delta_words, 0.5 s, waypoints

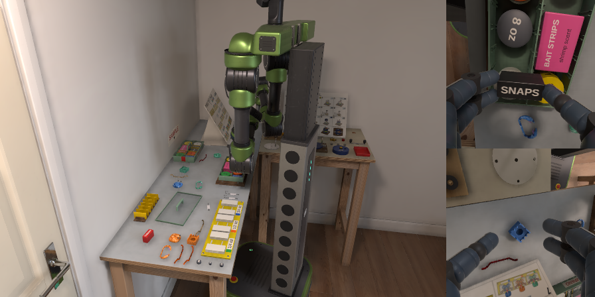R 220 737 2008, -7 94 -34, -17 -35 -92, 48, tips 0 -33 145, 12 32 146, -12 32 147. L 78 803 1655, 0 100 1, -99 -1 17, 45, tips 0 31 145, 12 -31 146, -12 -31 146. Base. Camera 893, 0 42 91, 100 1 0

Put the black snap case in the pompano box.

R right 0 tipaway 0 open 1t500500500i500500500m500500500 L right 12 down 10 near 17 cw 1 close 15t500490498i500509498m500509498 B500500500
